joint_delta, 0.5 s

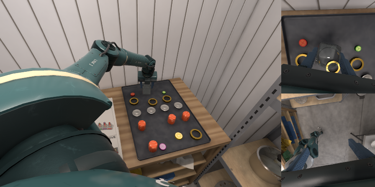R joints 77 140 -42 135 -54 108 -155, 113 -427 437, 0 0 -100, -34 -94 0, 110. L joints 80 52 -116 47 -83 51 48, 549 557 91, 17 20 -97, 75 -66 0, 58. Torso joints 499. Base. Head 50 42. Camera 83 64 634, 48 57 -67, 77 -64 0

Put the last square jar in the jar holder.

R501500499500500500499500 L500498501498500501500495 B500500500 E499500
